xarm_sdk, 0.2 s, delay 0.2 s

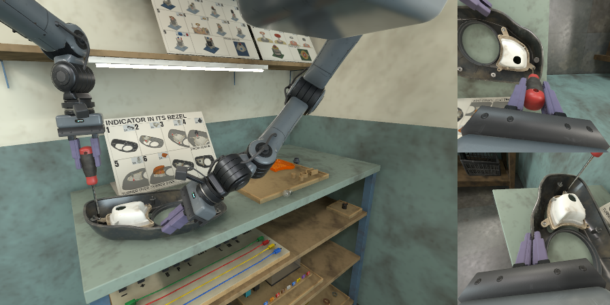R 278 197 896, 43 63 -65, 90 -22 38, 6. L 459 328 1040, -5 1 -100, 21 98 0, 32. Base. Camera -224 364 1217, 79 -55 -26, -58 -82 -2
right.set_servo_cartesian([278.4, 196.6, 896.1, 149.3, -41.2, 97.3])
right.set_gripper_position(56)
left.set_servo_cartesian([458.9, 327.7, 1040.1, 180.0, -3.2, 168.0])
left.set_gripper_position(285)
base.move(0.0, 0.0, 0.0)

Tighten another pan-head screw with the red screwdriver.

right.set_servo_cartesian([279.1, 196.4, 895.2, 148.8, -40.7, 97.6])
right.set_gripper_position(4)
left.set_servo_cartesian([458.9, 329.7, 1037.0, 180.1, -3.1, 119.1])
left.set_gripper_position(2)
